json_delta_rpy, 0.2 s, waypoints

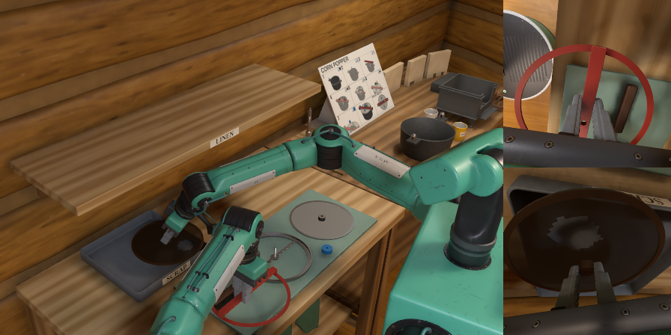R 800 -76 73, 49 7 -87, -14 99 0, 20. L 497 39 101, 0 0 -100, 98 -20 0, 15. Base. Camera 47 826 1010, 41 -75 -52, -87 -49 1

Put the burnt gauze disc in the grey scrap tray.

{"right": {"position": {"x": 37.9, "y": 29.5, "z": -8.0}, "rotation": {"roll": 0.1, "pitch": -0.6, "yaw": 0.0}, "grip": 0.09}, "left": {"position": {"x": 0.0, "y": 0.2, "z": 0.3}, "grip": 0.08}, "base": {"forward": -0.1, "left": 0.1, "turn_left": 0.0}}
